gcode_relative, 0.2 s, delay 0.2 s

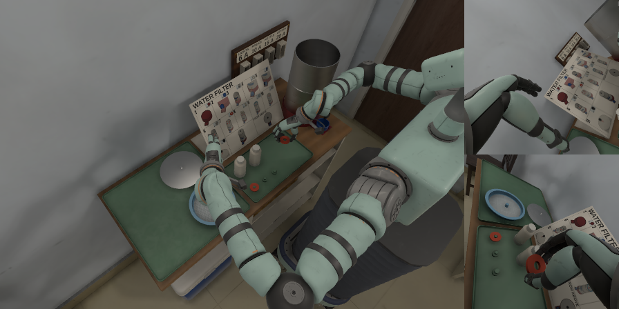R 378 102 1004, -7 3 -100, 73 68 -3, 32, tips 13 15 104, 18 60 105, 3 61 105. L 429 391 1135, 40 -29 -87, -71 50 -49, 81, tips 13 11 103, 18 -89 104, 4 -89 105. Base. Camera 31 680 1870, 41 -37 -83, -67 -75 0

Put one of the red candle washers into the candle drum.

T1 G91 G1 X3.9 Y-30.3 Z37.0 A0.2 B0.9 C-2.6 S17.6
